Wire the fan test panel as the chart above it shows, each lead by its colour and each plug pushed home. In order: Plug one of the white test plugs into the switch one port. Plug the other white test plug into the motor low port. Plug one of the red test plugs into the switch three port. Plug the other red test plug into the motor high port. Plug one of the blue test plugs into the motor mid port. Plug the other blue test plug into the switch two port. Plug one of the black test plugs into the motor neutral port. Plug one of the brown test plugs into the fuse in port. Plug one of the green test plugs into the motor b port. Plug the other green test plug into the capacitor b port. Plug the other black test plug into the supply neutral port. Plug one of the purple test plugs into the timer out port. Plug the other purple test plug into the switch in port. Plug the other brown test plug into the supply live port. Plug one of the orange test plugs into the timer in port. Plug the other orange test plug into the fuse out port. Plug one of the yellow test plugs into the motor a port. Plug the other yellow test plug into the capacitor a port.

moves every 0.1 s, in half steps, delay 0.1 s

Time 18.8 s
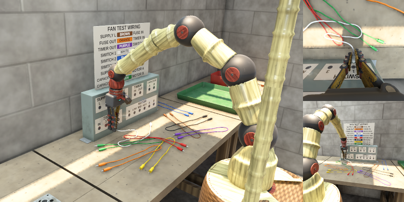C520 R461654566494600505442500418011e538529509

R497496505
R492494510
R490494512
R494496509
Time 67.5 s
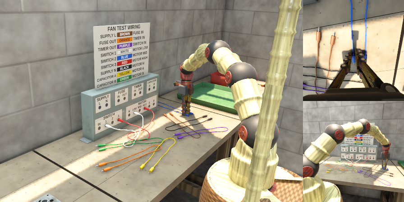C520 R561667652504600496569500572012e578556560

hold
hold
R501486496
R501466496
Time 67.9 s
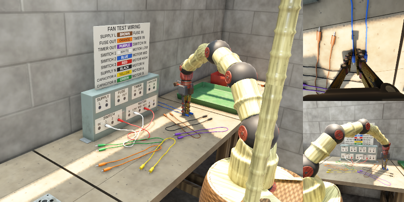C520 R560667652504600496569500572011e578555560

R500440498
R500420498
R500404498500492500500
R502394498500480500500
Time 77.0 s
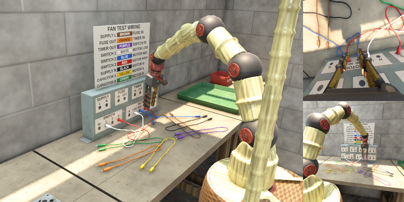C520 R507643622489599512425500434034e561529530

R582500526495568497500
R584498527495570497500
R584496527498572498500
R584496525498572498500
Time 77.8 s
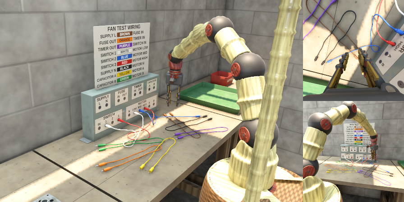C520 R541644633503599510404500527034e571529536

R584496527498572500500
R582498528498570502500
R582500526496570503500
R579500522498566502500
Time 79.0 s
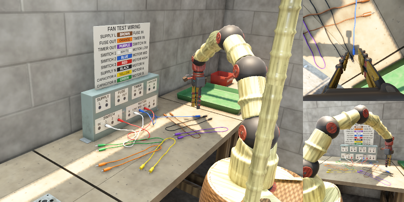C520 R576651645505600501473501596034e586538549

hold
R500512498500502500492
R502530498
R502546498500502500500
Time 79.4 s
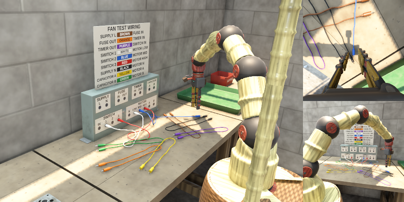C520 R576653645505600501474500596034e586539549

R502548498500502500500
R500546498
R500542498502502500500
R500530498
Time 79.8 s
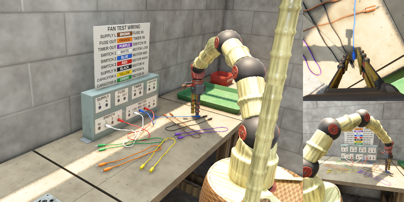C520 R576663646506600500475501597026e585544553

R502518498
R502508498
hold
hold
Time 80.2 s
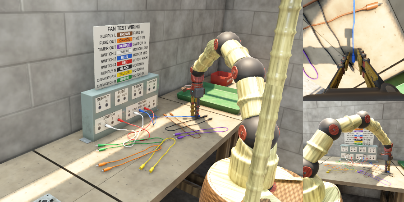C520 R576667646505600502475500597026e585546554

R501502496500500500474
hold
hold
hold
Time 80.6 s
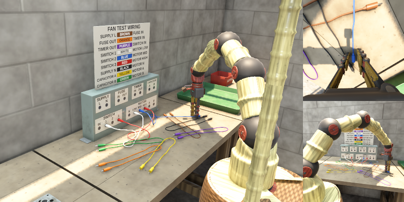C520 R576667646505600502475499597025e585545554

hold
R501500494
hold
hold
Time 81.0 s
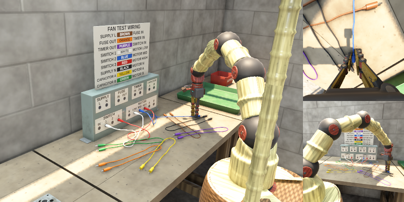C520 R576667646505600502475499597011e585546554

hold
hold
R501488496
R501466496
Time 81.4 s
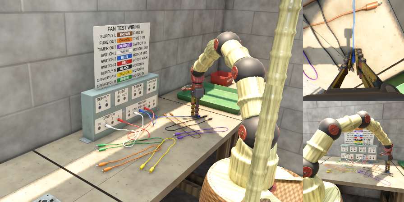C520 R576667646505600502475500597011e585546554

R500438498
R500416498500498500500
R499398496498488500500
R499382496498474500500
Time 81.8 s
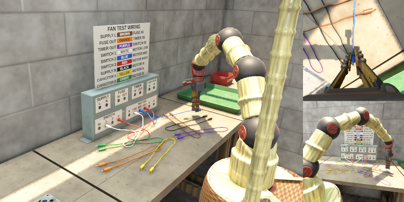C520 R576655646505600502474500597011e586541551

R492374491500460500500
R480372481500452498500
R456390461500448498500
R431416444500446498500
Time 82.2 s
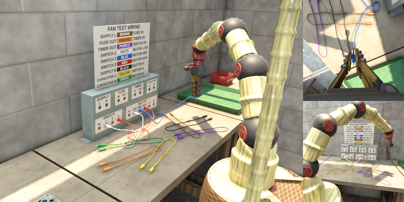C520 R574634644505600503452500587011e586531543

R411452427500446500500
R402480420500446500500
R399500417498446500500
R397508417498446500500
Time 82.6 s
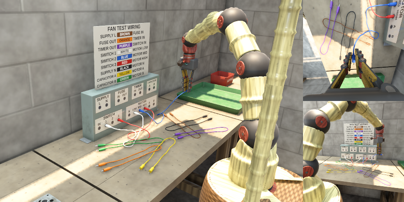C520 R555622629504600506419500559011e580521530

R397510417500446500500
R397510417500446500500
R399510415500448500500
R397510417498448502500
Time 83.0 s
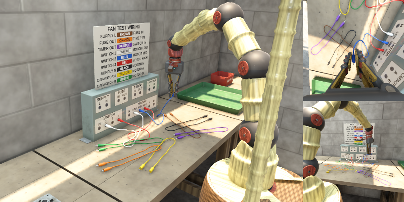C520 R534625613503600507403501524011e574516520

R397508417498446502500
R397510417498446502500
R397510417500446502500
R397510417500446502500
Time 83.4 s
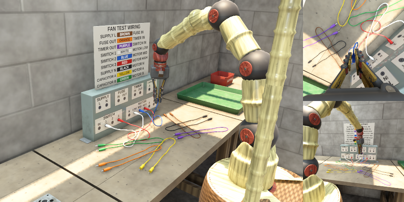C520 R513628596500600507401501487011e567514512

R397510417500446502500
R397510417500446502500
R398520421500448502500
R399532427498448500500
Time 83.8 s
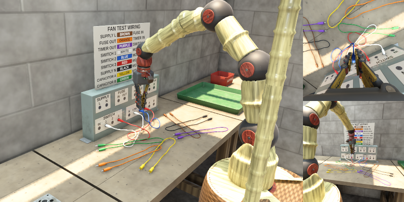C520 R491630579497600507413501450011e560515506

R413554445498450500500
R432576474498452502500
R453584498499462504500
R466574516501476504500
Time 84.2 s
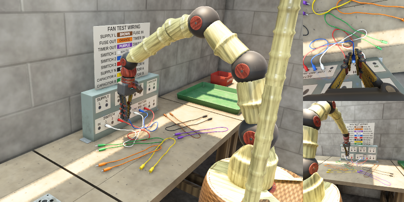C520 R475643570495600505436501424011e549520507

R475552521500488502500
R478530522
R485512517
R494502509
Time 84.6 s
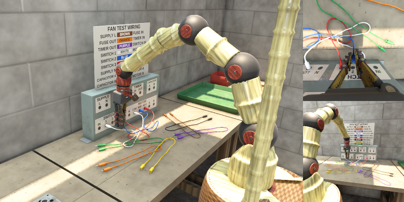C520 R469653573494600504442500418011e542528512

hold
hold
hold
hold
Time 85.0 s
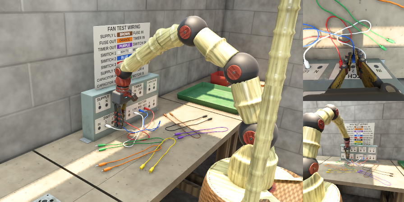C520 R468653574494600505442500419011e541529513

R502496502
R503496504
hold
hold
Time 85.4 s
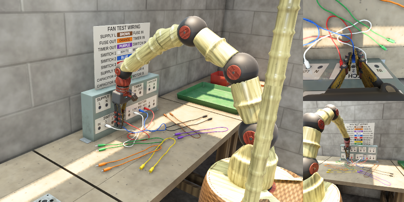C520 R468654575494600504442500419011e541529513

hold
R498496502
R495496505
R493498507
R493498507
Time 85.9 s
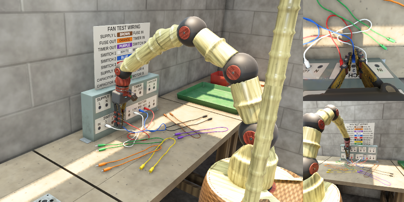C520 R468654575494600504442500419011e541530514

R495496505
R497496505
R496496503
hold
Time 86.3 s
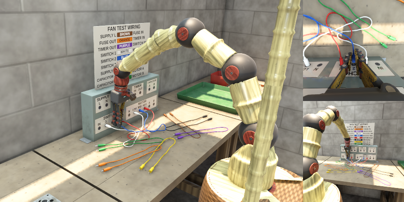C520 R466654577494600504442500419011e540531515

hold
hold
hold
hold
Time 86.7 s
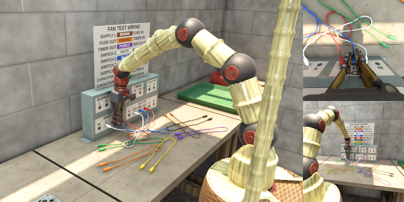C520 R466654577494600504442500419011e540531515

hold
R500498500502500502500
R500496500503500506500
R500494500506498509500
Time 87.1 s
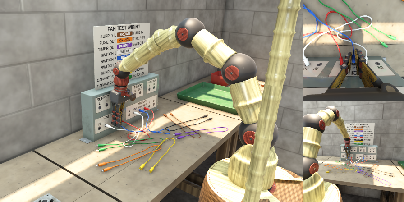C520 R466654577494600505442501419011e540531515

R498492502508498511500
R496490503508500511500
R493488505506500509500
R489488508
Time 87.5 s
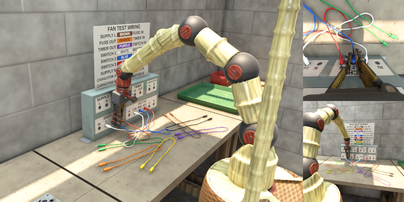C520 R465654577488599509442500419011e542529513

R488488510
R486488511
R484488513
R486488511
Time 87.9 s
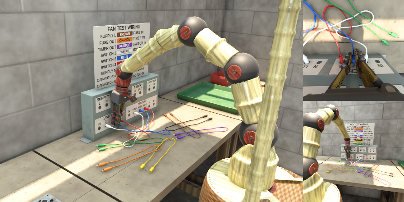C520 R464654578487599509442500418011e541530514

R488488510
hold
R493490505
R496492503
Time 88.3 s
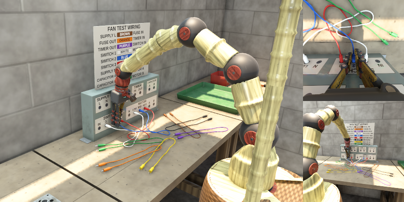C520 R464654578488599508442500418011e540530514

R498492502
hold
hold
R498492502503500504523
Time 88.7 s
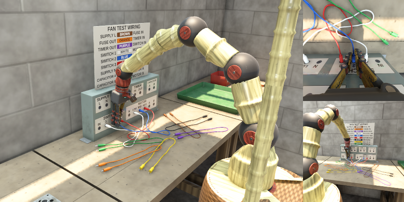C520 R464654578487599509442500418011e541530514

hold
hold
hold
hold
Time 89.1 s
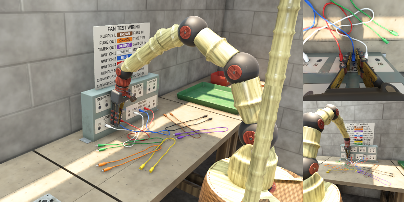C520 R463653579486598510442500418020e542529513

hold
hold
hold
R504486497
R507468495500502500500
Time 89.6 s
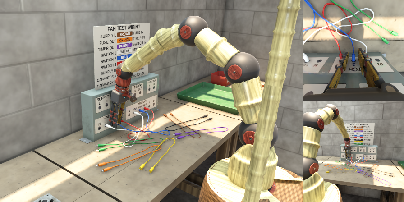C520 R463653579486598510442500418034e542529513

R521454492500506500500
R541450489500510498500
R567462498498520498500
R589476520498532498500
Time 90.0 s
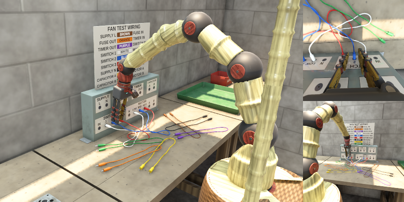C520 R467646577486598511439500421034e546524510

R607492541498540498500
R613498553497544496500
R618500556497546496500
R618500556497548496500
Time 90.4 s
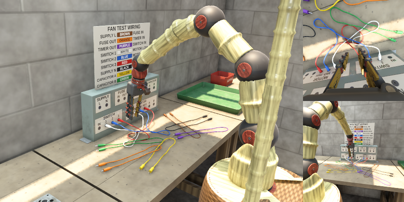C520 R487643584490599513421500439034e556519510

R618498554498548498500
R618498554498548498500
R620498553498548498500
R618498554497548496500
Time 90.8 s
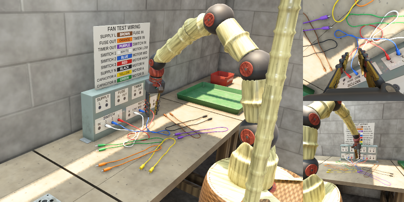C520 R511644595495599513405499468034e565518513

R616498554497546496500
R616498554498546498500
R616498554498548498500
R617498552498548498500
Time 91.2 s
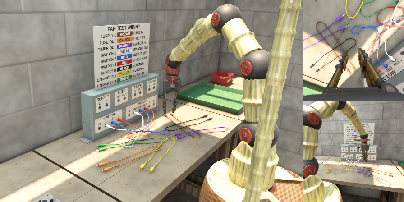C520 R532644605499599511400500497034e573518518

R617500552498546498500
R615498552498546500500
R614498554498548500500
R615498552498548500500
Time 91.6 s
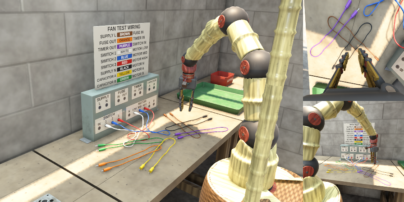C520 R558644617502600508406500534034e581520525

R611498551498546500500
R604500546498542500500
R591506540500536500500
R577510535500528498500
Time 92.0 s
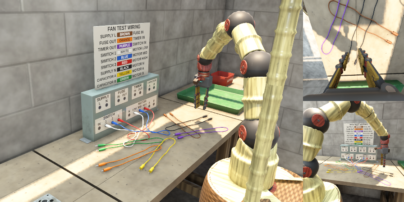C520 R581645628503600504422500562034e590524533

R555518522500520498500
R531526513500512500500
R513524504
hold
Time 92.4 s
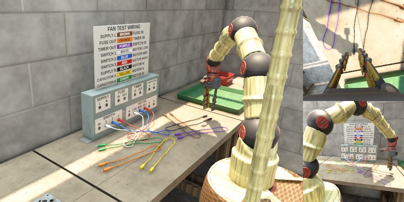C520 R593649634504600503433500574034e595529539

R499498496502500498500
R499496496
hold
hold
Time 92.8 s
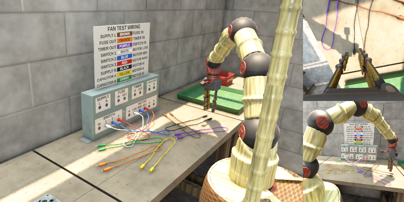C520 R594651634504600503433501574034e595529540

hold
hold
R499494494
hold
hold
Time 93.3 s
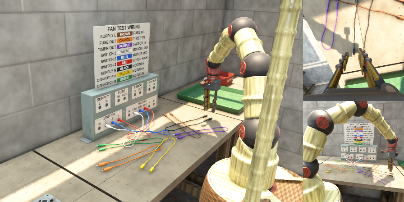C520 R594651634504600503433501574034e595529540

hold
R500512500500502500492
R500530500
R500546500500504500500
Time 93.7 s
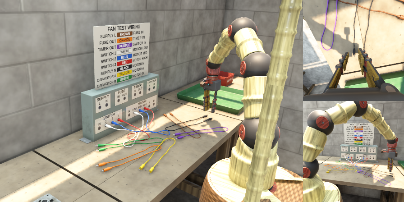C520 R594653634505600503434501575034e594530540

R500550502
R500546502502504502500
R500542500
R500530498
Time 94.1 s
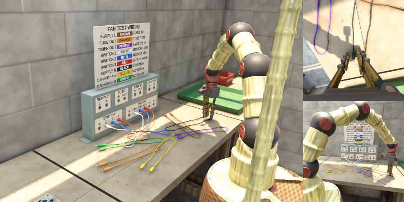C520 R593662635504600503435501576026e594535544

R500520498
R500508498
hold
hold
